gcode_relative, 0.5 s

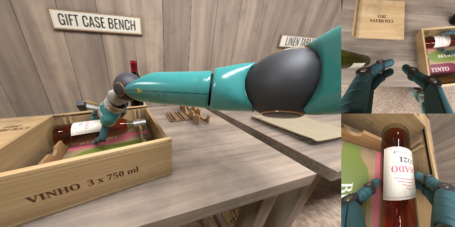R 619 152 60, 44 59 -67, 78 12 62, 74, tips 0 -48 145, 12 42 147, -12 42 147. L 464 419 269, 42 0 -91, 0 -100 0, 17, tips 0 17 145, 12 -17 147, -12 -17 147. Base. Head -14 21. Camera 199 -22 256, 91 -22 -35, -23 -97 0

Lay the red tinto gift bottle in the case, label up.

T1 G91 G1 X-11.4 Y-14.8 Z17.9 A0.0 B0.0 C0.0 S79.3
T1 M100 (thumb) 0.0 1.8 0.0
T1 M100 (index) 0.0 2.5 0.0
T1 M100 (middle) 0.0 4.7 0.0
